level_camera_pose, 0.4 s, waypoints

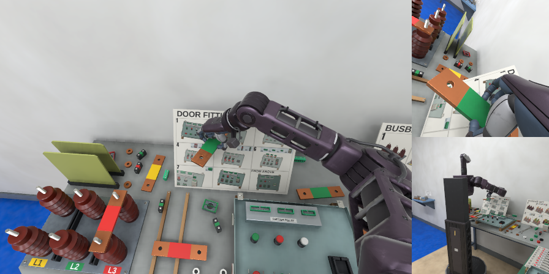R 15 479 384, 0 100 -1, -85 0 53, 22, tips 14 15 91, 14 62 92, 5 38 53, -9 36 47, -17 32 46. Base. Head -9 49. Camera 705, -1 75 66, 100 1 0
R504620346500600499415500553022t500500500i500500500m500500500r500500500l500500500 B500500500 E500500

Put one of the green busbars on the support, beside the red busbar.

R502619346500600499415501552007t501516495i503484493l501500500 B469593612
